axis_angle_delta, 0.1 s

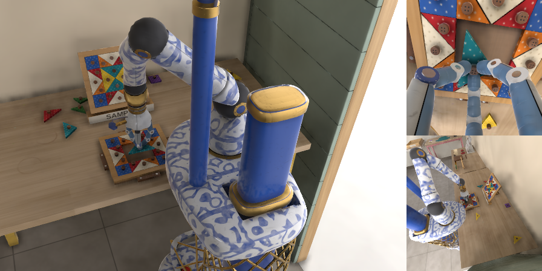R 258 233 63, -2 -1 -100, 93 -36 -1, 8, tips 0 -13 146, 11 6 146, -9 5 146. Base. Camera -840 502 1107, 68 -31 -67, -39 -92 4

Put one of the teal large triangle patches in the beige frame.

position: -1.2 0.7 -0.7; rotation: 0.27 0.16 0.95 1.6; gripper: 0.0; thumb: 0.0 1.0 -0.5; index: -1.3 -0.7 -0.8; middle: 1.3 -0.7 -0.8
base: 0.0 0.0 0.0
